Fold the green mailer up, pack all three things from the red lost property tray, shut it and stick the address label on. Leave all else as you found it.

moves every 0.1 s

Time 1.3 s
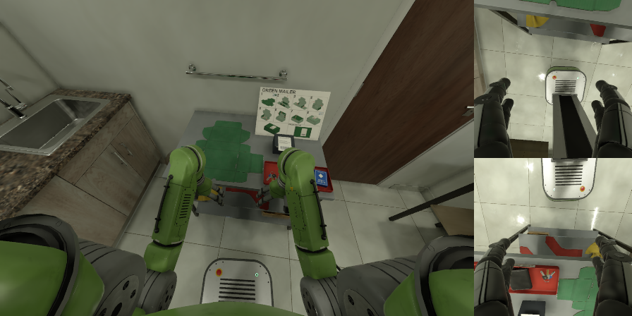C553 R537650312500600500400500504126t518426647i518574647m482574647r482426647e548616241 L464650314500600500600500496126t518574647i518426647m482426647r482574647e449615244

R500500499 L500500499
R500497499 L500497499
R500491499e500491500 L500491499e500491500
R500484499e500485500 L500485499e500485500
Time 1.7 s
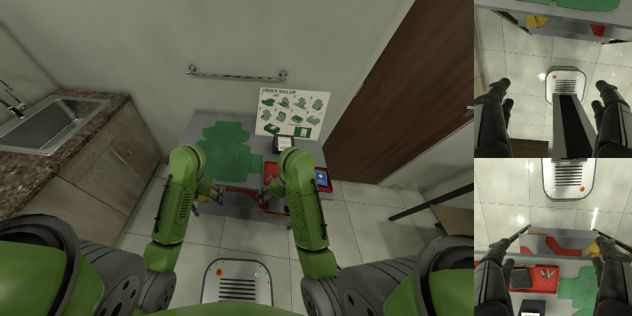C553 R537650312500600500400500504126t518426647i518574647m482574647r482426647e548616241 L464650314500600500600500496126t518574647i518426647m482426647r482574647e449615244

R500484499e500484500 L500483499e500484500
R500490499e500491500 L500490499e500491500
hold
hold
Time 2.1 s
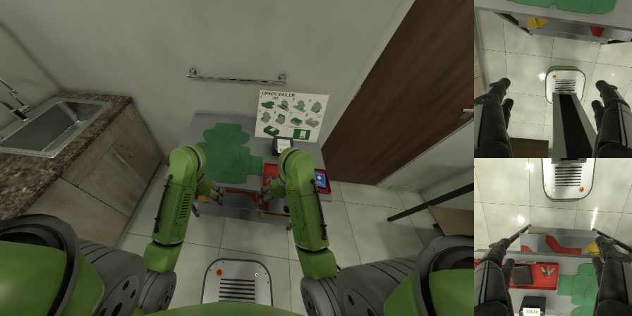C553 R537650312500600500400500504126t518426647i518574647m482574647r482426647e548615241 L464650314500600500600500496126t518574647i518426647m482426647r482574647e449614244

hold
hold
B500501500
B502508498
B505519495
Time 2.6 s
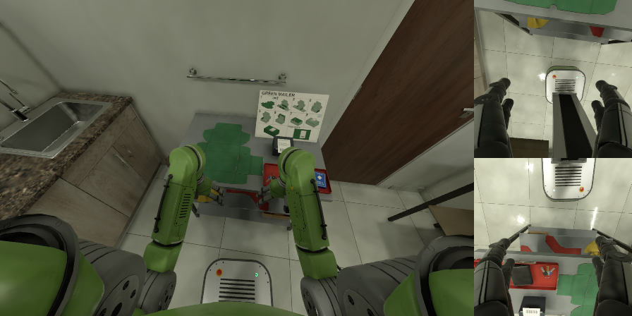C553 R536650312500600500400500504126t518426647i518574647m482574647r482426647e547615242 L463650315500600500600500496126t518574647i518426647m482426647r482574647e448614244

B508533492
B510544490
B513552488
B515558486
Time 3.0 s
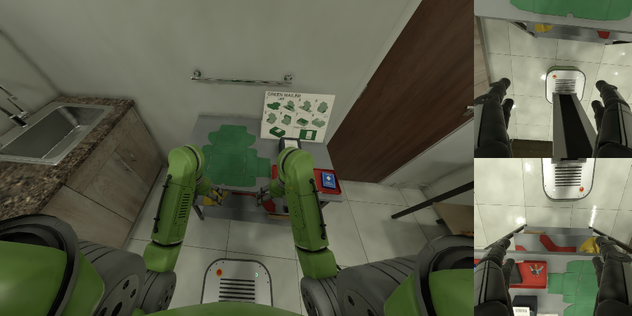C553 R536650312500600500400500504126t518426647i518574647m482574647r482426647e550615241 L463650315500600500600500496126t518574647i518426647m482426647r482574647e451614243

B516562486
B515562486
B515560486
B513554487
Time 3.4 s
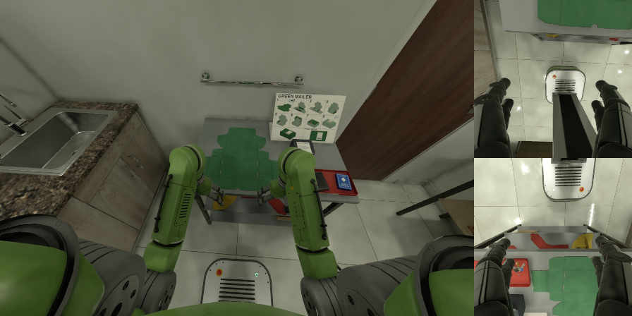C553 R537650312500600500400500504126t518426647i518574647m482574647r482426647e552615240 L464650314500600500600500496126t518574647i518426647m482426647r482574647e453614243

B511546489
R502500499 B509536491
B506525494
B503512497
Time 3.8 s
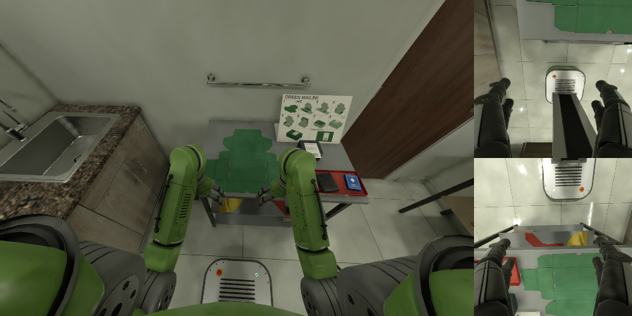C553 R538650312500600500400500504126t518426647i518574647m482574647r482426647e551615240 L465650314500600500600500496126t518574647i518426647m482426647r482574647e452614243

hold
hold
hold
hold
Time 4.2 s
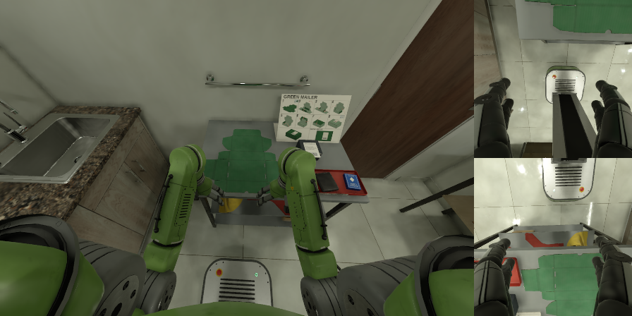C553 R537650312500600500400500504126t518426647i518574647m482574647r482426647e547615242 L464650315500600500600500496126t518574647i518426647m482426647r482574647e448614244

hold
hold
L498500500
L497501501501499502500
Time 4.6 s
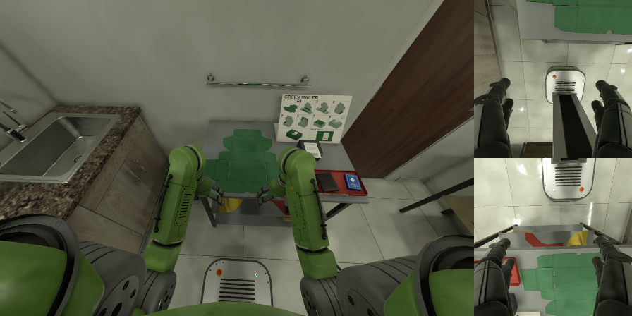C553 R537650312500600500400500504126t518426647i518574647m482574647r482426647e549615241 L464650314500600500600500496126t518574647i518426647m482426647r482574647e450614244

L494503502501499505500
L489505505502498507500
L483507507503498509500
L478509510504497512500e500504502
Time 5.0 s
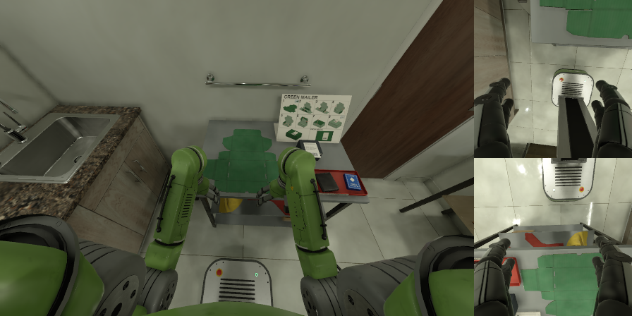C553 R537650312500600500400500504126t518426647i518574647m482574647r482426647e548615241 L458652317489599503599511499126t518574647i518426647m482426647r482574647e449616245

L473509513505496515500e501503503
L470508516506496517500e501504503
L468506518508497520500
L466503521510497522500
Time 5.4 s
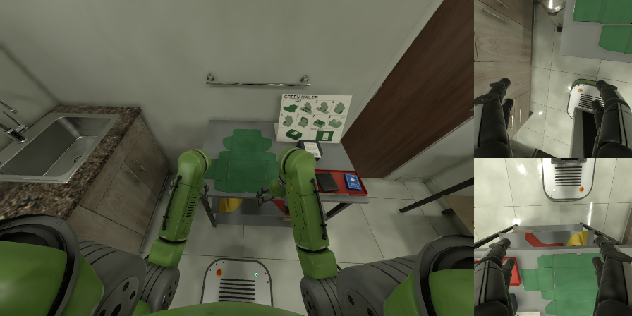C553 R537650312500600500400500504126t518426647i518574647m482574647r482426647e548615241 L445655324465593510594535506126t518574647i518426647m482426647r482574647e450617246

L465499525511497523500e501509505
L464495529513499525500e502507506
L467491533515501526500e502508506
L472486536517503527500e502512506
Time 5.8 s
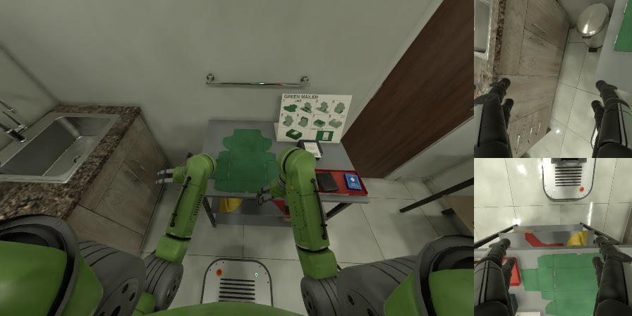C553 R537649312500600500400500504126t518426647i518574647m482574647r482426647e548614241 L430652337436573524577562516126t518574647i518426647m482426647r482574647e450620249

L478480541519506527500e503513507
L486476544520509527500e503512507
L498473548521513527500e503512507
L510471550521517526500e504512508
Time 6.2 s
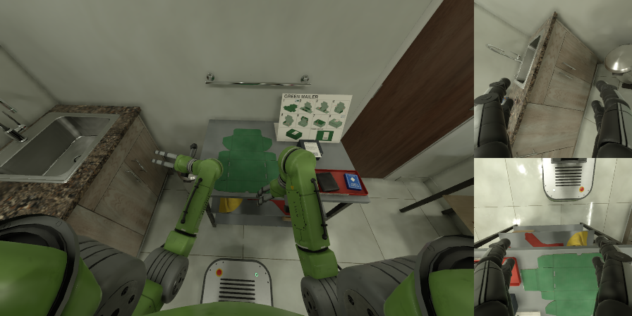C553 R537649312500600500400500504126t518426647i518574647m482574647r482426647e548614241 L425641357420535548552581527126t518574647i518426647m482426647r482574647e452625253

L524471552521521525500e504511508
L537472553519526523500
L550476552516530522500
L560479549512532521500
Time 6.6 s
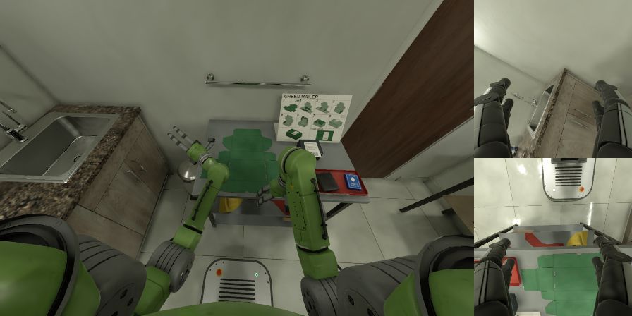C553 R537649312500600500400500504126t518426647i518574647m482574647r482426647e548614241 L441629379437497578536588532126t518574647i518426647m482426647r482574647e454629258

L567483544508533521500
L570486539505534521500
L571489533502534522500
L568492528499532523500
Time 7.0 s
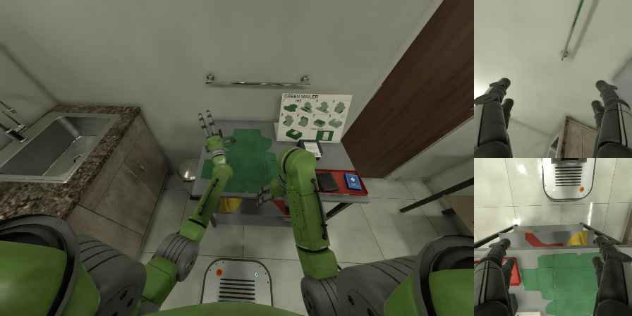C553 R537649312500600500400500504126t518426647i518574647m482574647r482426647e548614241 L470623396480480596521595524126t518574647i518426647m482426647r482574647e456631263

L563495522498530525500
L558498517496528526500
L552503511495527527500
L545508507494525528500
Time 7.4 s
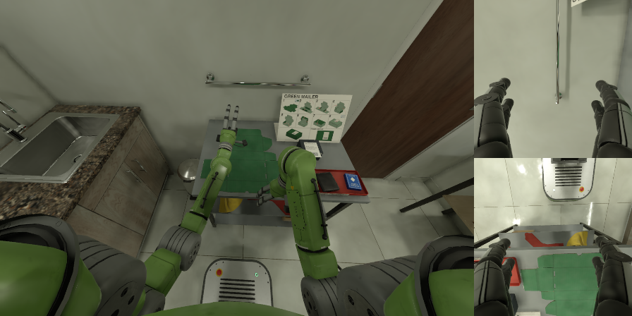C553 R537649312500600500400500504126t518426647i518574647m482574647r482426647e548614241 L494624403522486596493598516126t518574647i518426647m482426647r482574647e457631268

L537515504493523529500
L530520501493521528500
L522524497492520528500e499500514
L514528495490518528500e499499514
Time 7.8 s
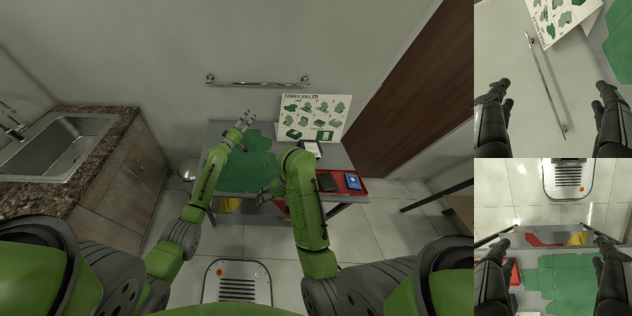C553 R537649312500600500400500504126t518426647i518574647m482574647r482426647e548614241 L506633403549510586459590513126t518574647i518426647m482426647r482574647e457630273

L506530494489516528500e499497514
L498532492489514527500e499496514
L491531491489513526500e498496513
L486529490489511524500e498494513
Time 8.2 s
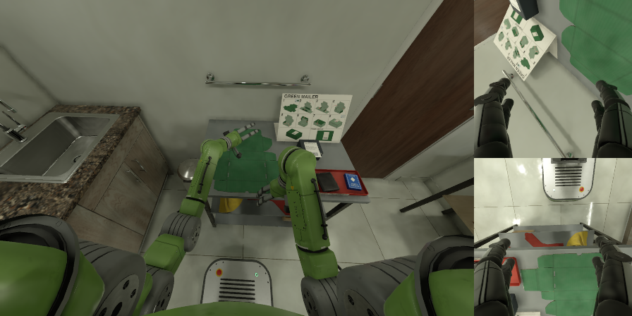C553 R537649312500600500400500504126t518426647i518574647m482574647r482426647e548614241 L505647400555542572431571511126t518574647i518426647m482426647r482574647e456629278

L481526490489510523500e498495513
L477525489489509522500e499496512
L474522489490507521500e499495511
L473518490490506520500e499495510
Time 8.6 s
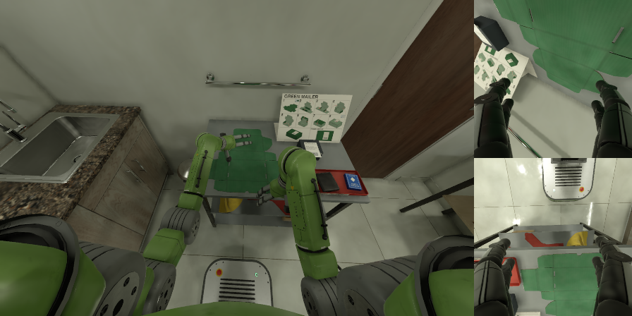C553 R537649312500600500400500504126t518426647i518574647m482574647r482426647e548614241 L495659395546567559414549511126t518574647i518426647m482426647r482574647e455628282

L473515490490505518500e499496510
L473512490491504516500e499496508
L474510490492503515500e499495507
L477507491493503513500e499497507
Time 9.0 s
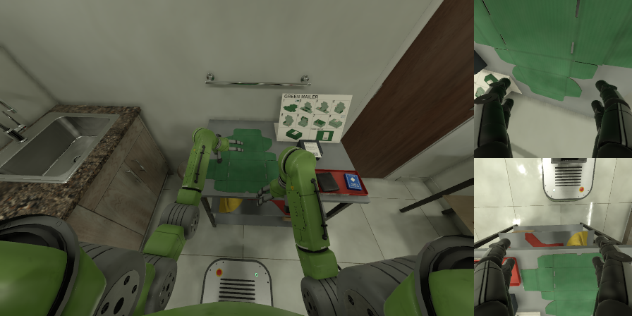C553 R537649312500600500400500504126t518426647i518574647m482574647r482426647e548614241 L484664391532582548405531511126t518574647i518426647m482426647r482574647e455626285

L480506493494502511500
L483504494495502509500
L486502495496501507500
L490501496497501505500
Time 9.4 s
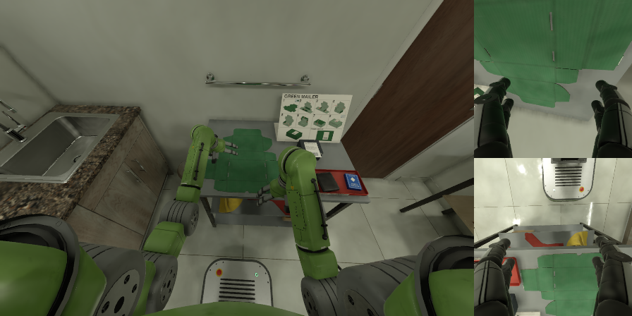C553 R537649312500600500400500504126t518426647i518574647m482574647r482426647e548614241 L477666389523588541403520512126t518574647i518426647m482426647r482574647e454625287

L494500497
hold
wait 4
L500499498
hold
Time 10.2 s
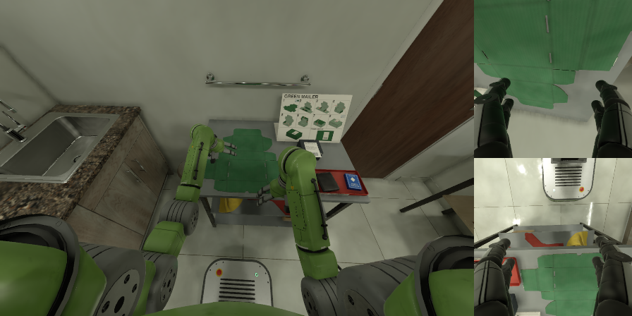C553 R537649312500600500400500504126t518426647i518574647m482574647r482426647e548614241 L476666388523589540403519512126t518574647i518426647m482426647r482574647e454625287

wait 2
L500499499
R502500499500499499500
R506502500501497497500
R510504501501495495500
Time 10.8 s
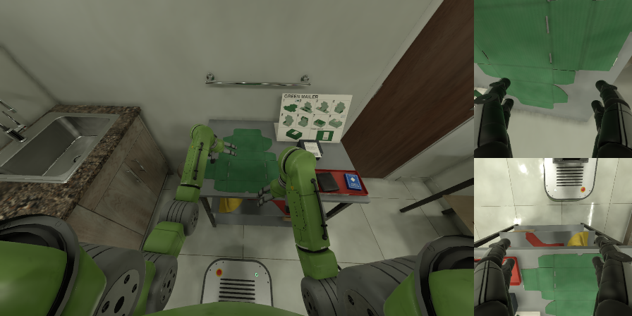C553 R538649312502600500400502502126t518426647i518574647m482574647r482426647e548615241 L476666388523589540403519512126t518574647i518426647m482426647r482574647e454625287

R515505503501494493500
R519505504501492491500
R523506505501490489500e500499498
R527506506501487487500e500497498 Le501502501
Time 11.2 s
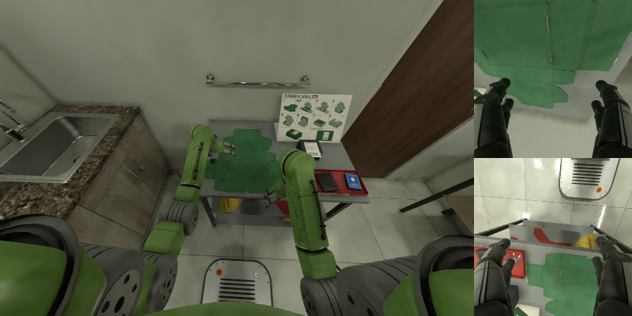C553 R546652314513599502401513491126t518426647i518574647m482574647r482426647e548615240 L476666388523589540403519512126t518574647i518426647m482426647r482574647e454625287

R531506507501485485500
R534506509501483483500
R536504511500481481500
R538502513499479479500
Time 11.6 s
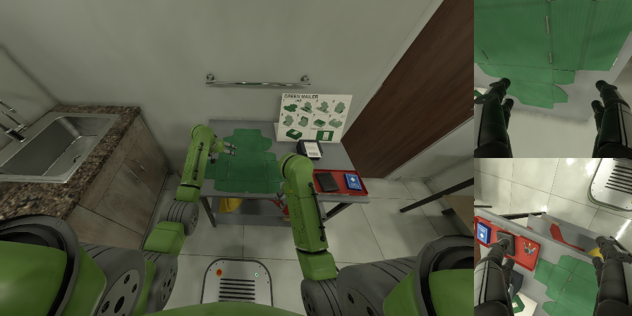C553 R560654318534594508411535469126t518426647i518574647m482574647r482426647e548616240 L476666388523589541403519512126t518574647i518426647m482426647r482574647e454626287

R539500515498478478500
R538497518497476476500e500503496
R536495521496474474500
R534492523495472473500 L500499499
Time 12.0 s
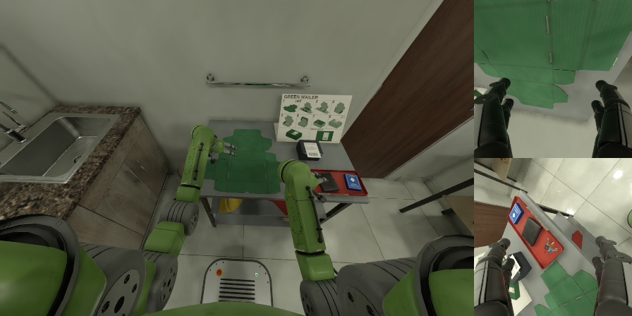C553 R576654326557579520442556441126t518426647i518574647m482574647r482426647e548619239 L476667388523589541403519512126t518574647i518426647m482426647r482574647e454626287

R531490525494471472500
R526488528493470470500
R520487531492468468500
R512486533491467467500
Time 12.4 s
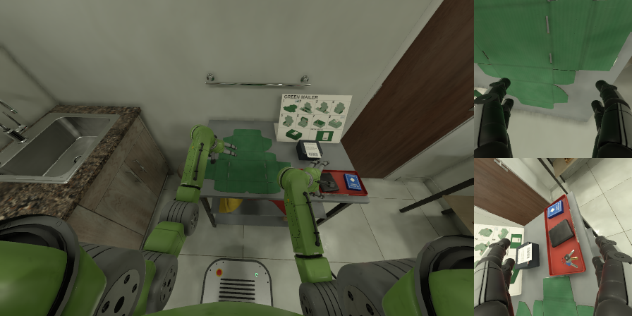C553 R588649339573556540496562421126t518426647i518574647m482574647r482426647e548622237 L476667388523589540403519512126t518574647i518426647m482426647r482574647e454626287

R504485535490467466500
R496484537490467464500
R488481540491467462500
R479479541492467461500
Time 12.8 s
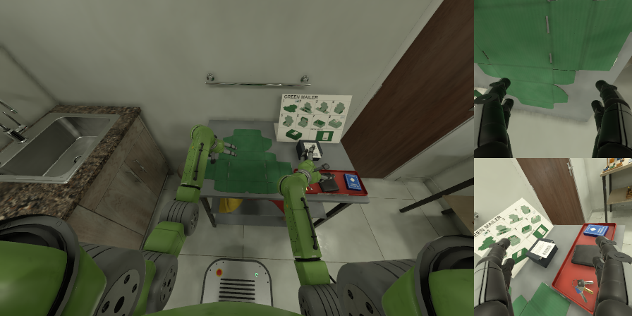C553 R587642355569528567557536426126t518426647i518574647m482574647r482426647e548625236 L476667388523589540403519512126t518574647i518426647m482426647r482574647e454626287

R470476543493467459500
R461473543495468457500
R454472543497469455500
R448472541498469454500
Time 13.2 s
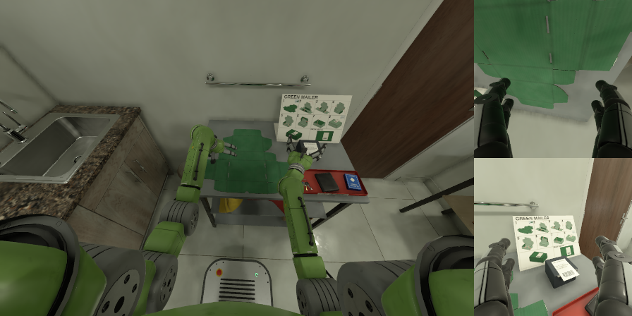C553 R572630374542500591590485458126t518426647i518574647m482574647r482426647e548627240 L476667388522589541403519512126t518574647i518426647m482426647r482574647e454626287

R443476538498470452500
R441482533498471452500
R441491529498472451500
R444500524498473452500
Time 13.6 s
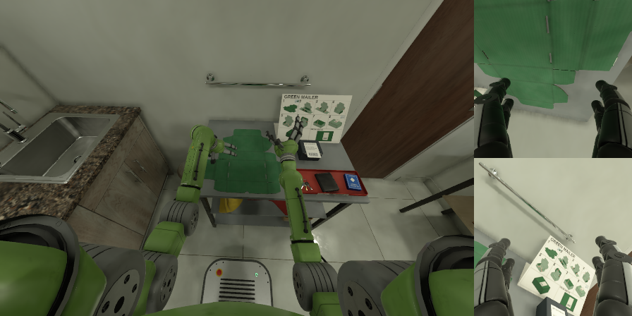C553 R547623388499489599569428492126t518426647i518574647m482574647r482426647e548630249 L476667388522589541403519512126t518574647i518426647m482426647r482574647e454626287

R450510518498474453500e502505527
R457518513497475454500e502499527
R465525509496476455500e503498527
R474532506494478456500
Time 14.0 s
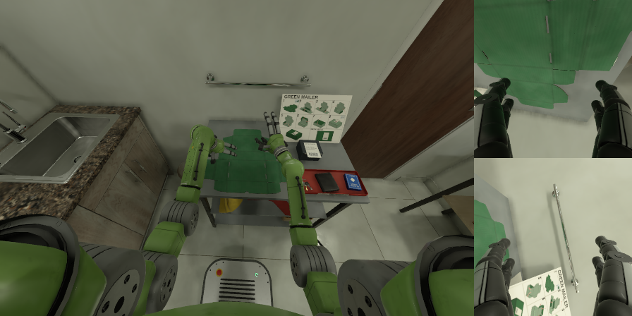C553 R528630394463505593510401509126t518426647i518574647m482574647r482426647e549630259 L476666388522589541403519512126t518574647i518426647m482426647r482574647e454626287

R484535503493479458500
R493535500493480460500
R502535497492481462500
R509533495492483465500
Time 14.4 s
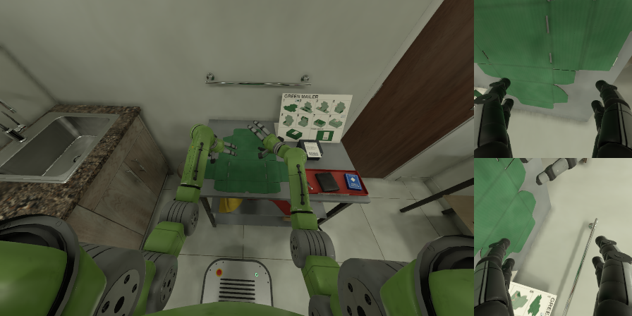C553 R524645394451538578452413512126t518426647i518574647m482574647r482426647e550627268 L476666388523589541403519512126t518574647i518426647m482426647r482574647e454625287

R515530494491484468500
R519528493491485470500
R522523492491487472500
R524519491491488475500
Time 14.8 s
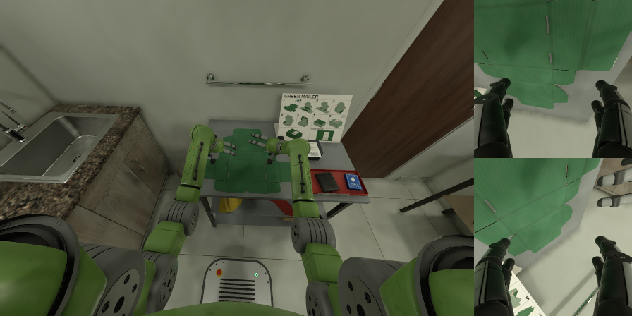C553 R531658392458566563418443506126t518426647i518574647m482574647r482426647e551624275 L476666388523589540403519512126t518574647i518426647m482426647r482574647e454626287

R525514491491490478500
R524512491491491481500
R522509491492492484500
R520506492493494486500
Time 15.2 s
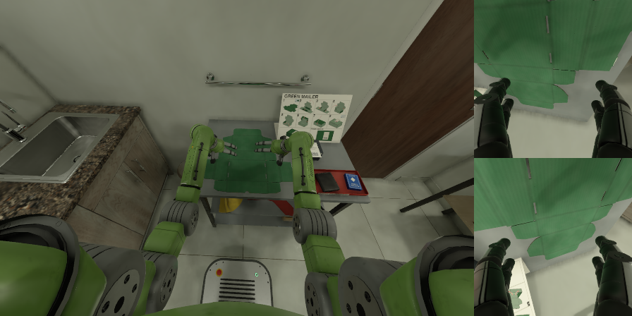C553 R542664388471582549405468499126t518426647i518574647m482574647r482426647e552620280 L476666388523589540403519512126t518574647i518426647m482426647r482574647e454626287

R517504493495495488500
R512502495496496491500
R509501496497497494500
R505500497498499497500
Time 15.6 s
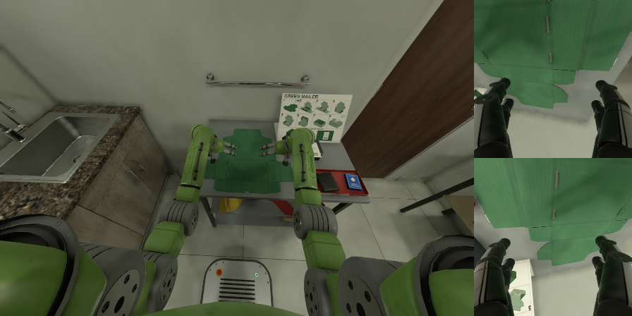C553 R548666386480588543402480494126t518426647i518574647m482574647r482426647e552619282 L476666388523589540403519512126t518574647i518426647m482426647r482574647e454626287

hold
hold
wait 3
R500498498
hold
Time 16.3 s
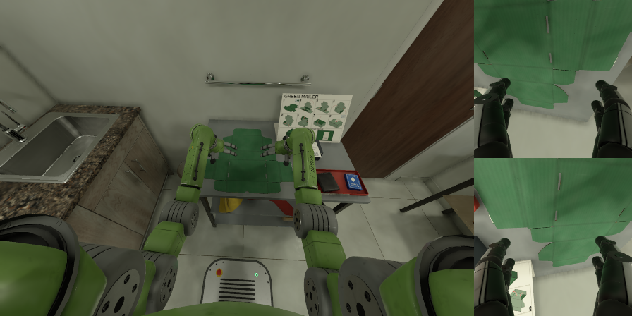C553 R548666386481589542402481495126t518426647i518574647m482574647r482426647e552618282 L476666388523589540403519512126t518574647i518426647m482426647r482574647e454626287

hold
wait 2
Lt500505497i500495497m500495497r500505497
Lt500515491i500485492m500485492r500515492
Lt500523485i500477486m500477486r500523486
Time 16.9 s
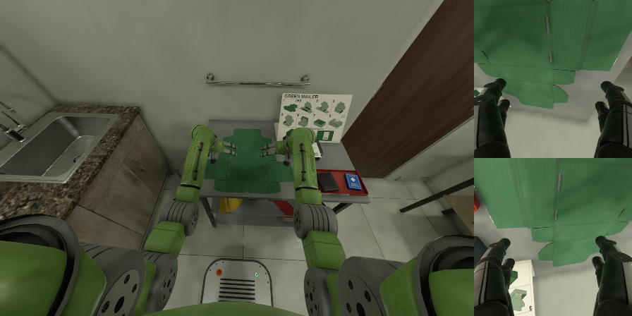C553 R548666385481589542402481495126t518426647i518574647m482574647r482426647e552618282 L476666388523589540403519512126t518584641i518417642m482417642r482583642e454626287

Lt500521484i500477485m500477485r500523485
Li500485489m500485489r500515489
hold
hold
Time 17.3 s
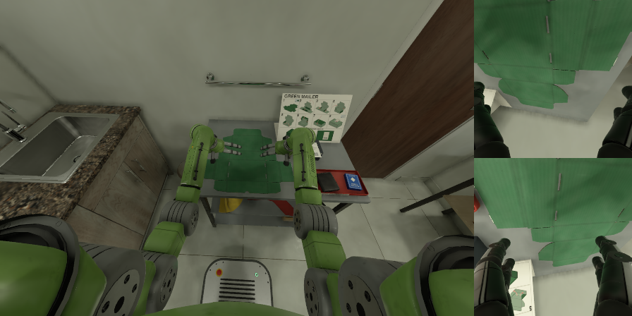C553 R548666385481589542402481495126t518426647i518574647m482574647r482426647e552618282 L476666388523589540403519512126t518601627i518398629m482398629r482602629e454626287

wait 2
Rt500495497i500506497m500506497r500494497
Rt500485491i500515492m500515492r500485492
Rt500478485i500523486m500523486r500477486
Rt500479484i500522485m500522485r500477485
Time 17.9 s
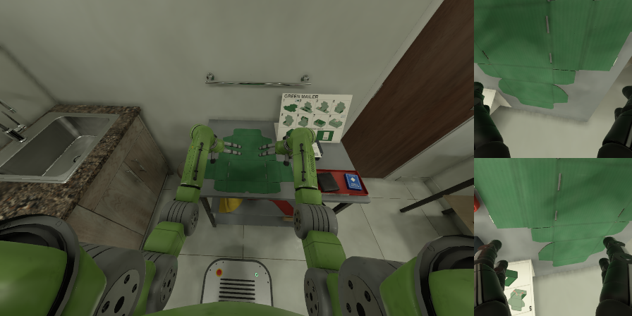C553 R548666385481589542402481495126t518412638i518587640m482587640r482413640e552618282 L476666388523589540403519512126t518601627i518398629m482398629r482602629e454626287

Ri500515489m500515489r500485489
hold
hold
hold
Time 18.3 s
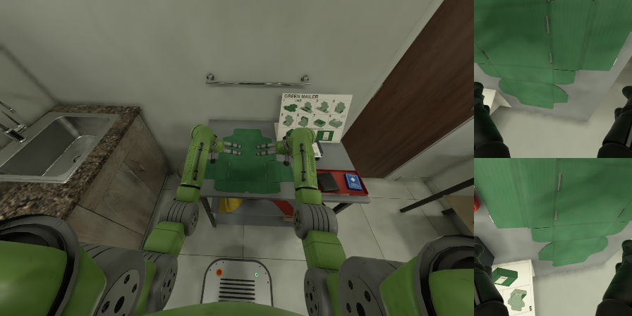C553 R548666385481589542402481495126t518399627i518602629m482602629r482398629e552618282 L476666388523589540403519512126t518601627i518398629m482398629r482602629e454626287

R492510510504500500500t500503502i500497502m500497502r500504502 L509510510504500500500t500496502i500504502m500504502r500496502
R484522521507500499500t500509508i500490506m500490506r500510506 L517521521507500500500t500491507i500510506m500510506r500490506
R483531526509500499500t500512509i500488507m500488507r500513508 L518530525509500500500t500488510i500513509m500513509r500487509
R488532525509500499500t500512509i500488507m500488507r500513508 L514531524510500500500t500489509i500513508m500513508r500487508
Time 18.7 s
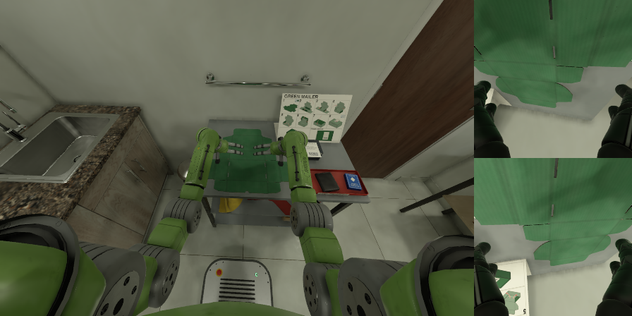C553 R544673393481586548402482493126t518407634i518593634m482593634r482407634e551621285 L481673395523586547403518514126t518593634i518407634m482407634r482593634e456627290

R492535522507500500500t500513509i500489508m500489508r500511508 L510535522508500500500t500489508i500511507m500511507r500489507
R495534519t500510507i500488508m500488508r500512508 L507534519t500489508i500510507m500510507r500490507
R500526511t500510506i500488507m500488507r500512507 L500526511t500490506i500511507m500511507r500489507
R506515503502501500500t500509505i500487506m500487506r500513505 L494515503t500491505i500512506m500512506r500488506
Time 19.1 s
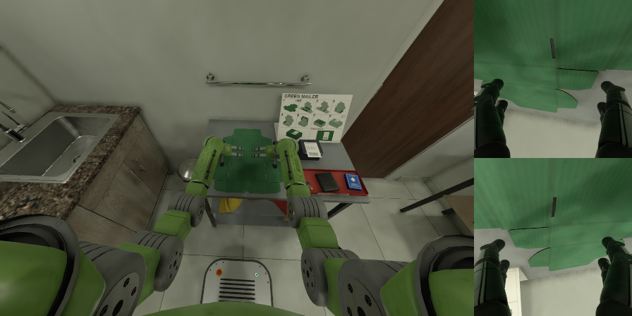C553 R541686400481583553402482492126t518421644i518580643m482580643r482421644e550622291 L484686403523583552403517515126t518579644i518420643m482420643r482580643e457627294

R509510498t500508503i500489503m500489503r500512503 L491510499t500492502i500514503m500514503r500486503
R508509496t500506501i500491502m500491502 L492509497t500493501i500512501m500512501r500488501
R505507493t500505500i500494500m500494500r500506500 L495506494t500495500i500505500m500505500r500495500
R501507490t501505500i500495500m500495500r500505500 L497506491t501496501i500504500m500504500r500496500
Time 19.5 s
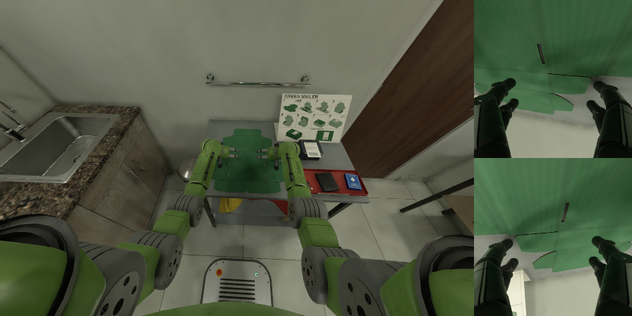C553 R545689401482582555402483492121t517431646i518567647m482567647r482433647e551624291 L481689403522582553403517515119t517570646i518435647m482435647r482565647e456628294

R498506487t502503500i500496500m500496500 L498505488
R496505485499500501500t502504500 L498505485t501496500
R495505483t502505501 L497504482t501495500
R495504482i500494501m500494501r500506501 L496504482t502497500i500501500m500501500r500499500
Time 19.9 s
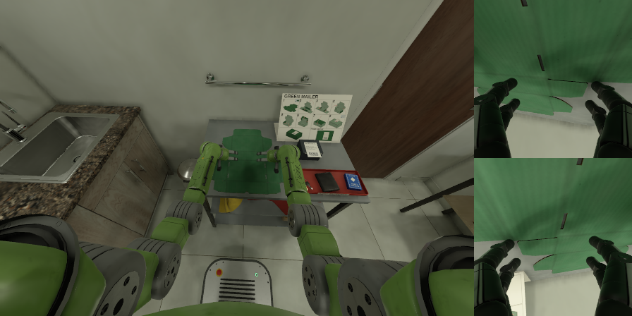C553 R544689396482582555402484492115t517433646i518564647m482564647r482437647e550626285 L480689398522582553402516515113t517566646i518437647m482437647r482563647e456631288

R495504480t502512503i500483502m500483502r500517502 L495504481t502494502i500510502m500510502r500490502
R494504479t501518503i500473501m500473501r500527501 L495504480t502489502i500519502m500519502r500482502
R494504479t502502500i500506499m500506499r500494499 L495504479t502498500i500498499m500498499r500502499
R493505479 L496504479
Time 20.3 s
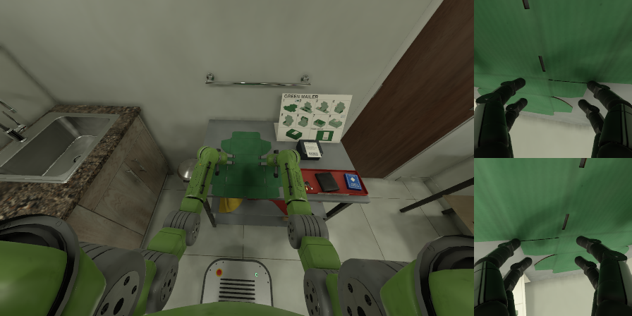C553 R542689389483582555402484492088t517442648i518546648m482546648r482454648e550629278 L478689391521582553402516515096t517561647i518448648m482448648r482552648e454634281

R493505479t502495498 L496504479m500489498
R494505478t502496499 L495504479t502503499
R495504478 L495504479i500498500m500498500r500502500
R495504478 L495504479t502504499
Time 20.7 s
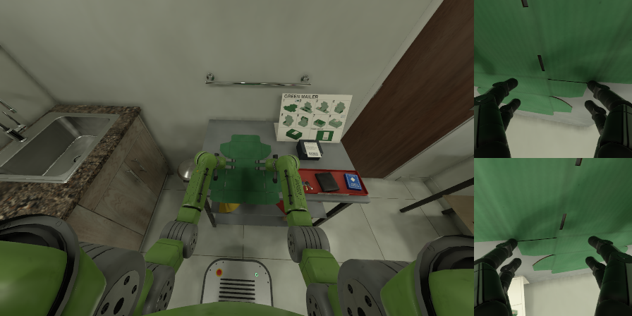C553 R540689381482582555402484492109t518437646i518563647m482563647r482438647e549631270 L477689384522582553402516515107t518561646i518437646m482438646r482563646e453637274

R495504479 L494504478
R495505479t502498500 L494504479t502504500
R495505479 L495504479t502504500
R495505478 L495504479
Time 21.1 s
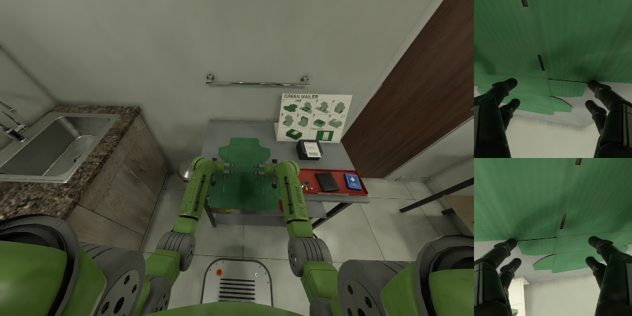C553 R538689374482582555402484492110t518437646i518563647m482563647r482438647e548633263 L475689376522582553402516515109t518562647i518437646m482437646r482563646e452639266

R495505478t502498499 L495505479t502505499
R495505479 L494505479
R495505479 L494505479
R495505480t502499500 L495505480
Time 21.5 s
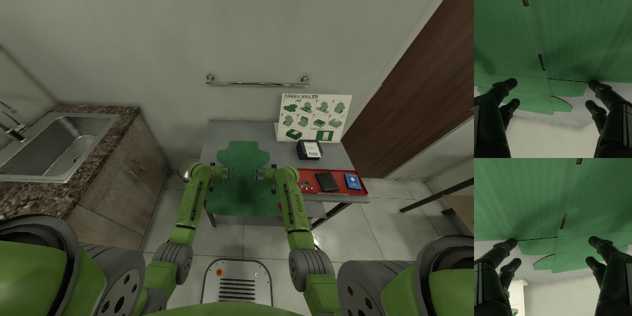C553 R536689366482582555402484492110t518437646i518563647m482563647r482438647e548634255 L473689369522582553402516515109t519562646i518437646m482437646r482563646e451640259

R497505486 L496505486
hold
R500505497 L499505497
Lt501504500
